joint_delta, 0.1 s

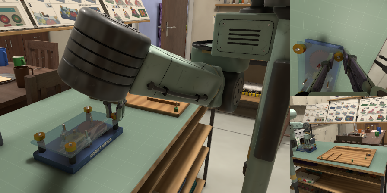R joints -82 109 72 139 64 87 16, 516 33 79, -1 0 -100, -97 -24 1, 25. Torso joints 604. Base. Camera 127 559 384, 44 -82 -36, -88 -47 0

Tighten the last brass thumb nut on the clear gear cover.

R511470491500513530645490 B500500500
